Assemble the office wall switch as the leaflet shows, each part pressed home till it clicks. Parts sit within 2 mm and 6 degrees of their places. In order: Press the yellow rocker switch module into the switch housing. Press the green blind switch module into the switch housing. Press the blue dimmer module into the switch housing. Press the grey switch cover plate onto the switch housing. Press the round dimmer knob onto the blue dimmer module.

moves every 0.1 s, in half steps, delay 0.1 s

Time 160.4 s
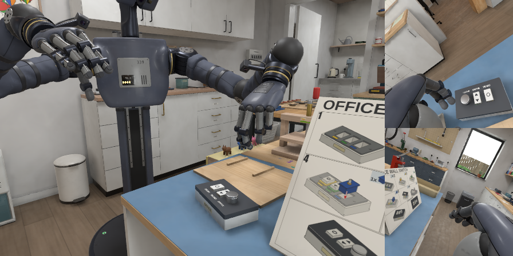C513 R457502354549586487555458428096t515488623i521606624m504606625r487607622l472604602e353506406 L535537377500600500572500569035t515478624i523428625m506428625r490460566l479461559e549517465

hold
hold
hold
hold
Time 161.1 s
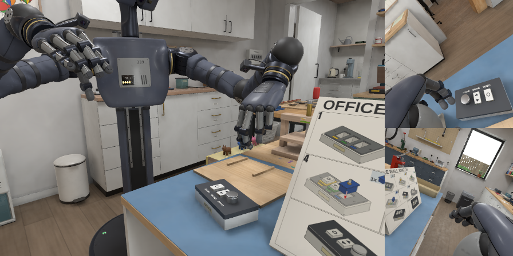C513 R457502354549586487555458428096t515488623i521606624m504606625r487607622l472604602e353506406 L535537377500600500572500569035t515478624i523428625m506428625r490460566l479461559e549516465

done
